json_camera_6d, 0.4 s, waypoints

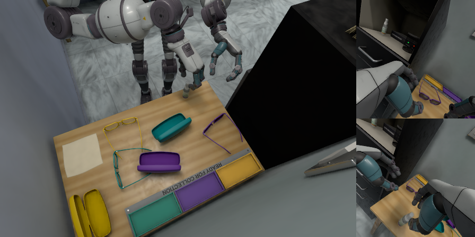R 42 -159 753, -6 44 90, 63 72 -31, 38, tips 22 28 153, 34 86 154, 9 87 154. L 175 -181 772, -34 93 12, -93 -36 10, 49, tips 21 -23 153, 34 -93 154, 9 -93 154. Base. Camera 743, 6 -43 -90
{"right": {"position": [0.042, -0.159, 0.753], "rotation": [0.778, -0.543, 0.315, 0.626, 0.717, -0.309], "gripper": 0.038, "thumb": [0.022, 0.028, 0.153], "index": [0.034, 0.086, 0.154], "middle": [0.009, 0.087, 0.154]}, "left": {"position": [0.175, -0.181, 0.772], "rotation": [-0.132, 0.080, -0.988, -0.930, -0.355, 0.096], "gripper": 0.049, "thumb": [0.021, -0.023, 0.153], "index": [0.034, -0.093, 0.154], "middle": [0.009, -0.093, 0.154]}, "base": [0.000, 0.000, 0.000]}

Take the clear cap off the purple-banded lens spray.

{"right": {"position": [0.042, -0.155, 0.766], "rotation": [0.784, -0.537, 0.312, 0.619, 0.720, -0.315], "gripper": 0.033, "thumb": [0.022, 0.032, 0.153], "index": [0.033, 0.084, 0.154], "middle": [0.009, 0.084, 0.154]}, "left": {"position": [0.176, -0.180, 0.771], "rotation": [-0.139, 0.081, -0.987, -0.930, -0.352, 0.102], "gripper": 0.049, "thumb": [0.021, -0.024, 0.153], "index": [0.034, -0.092, 0.154], "middle": [0.009, -0.093, 0.154]}, "base": [0.000, 0.000, 0.000]}
